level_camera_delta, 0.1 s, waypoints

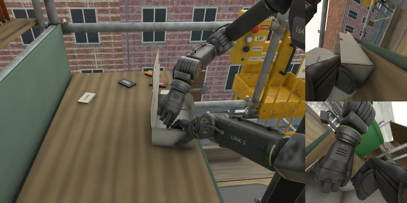R 56 456 543, -29 95 -8, -27 -16 -95, 0, tips 18 37 67, 15 38 104, 5 37 63, -9 34 56, -19 32 50. L 93 525 540, -51 86 2, -1 1 -100, 5, tips 8 -25 104, 18 -41 104, 3 -44 104, -10 -45 102, -23 -45 92. Base. Camera 559, 1 56 83, 100 -1 0

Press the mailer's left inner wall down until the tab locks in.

R500510501501500499500t500500500i499502501m500500500r500500500l500500500 L499506499501500500495t505484496i500505498m500502499r500501499l500500500 B500500500
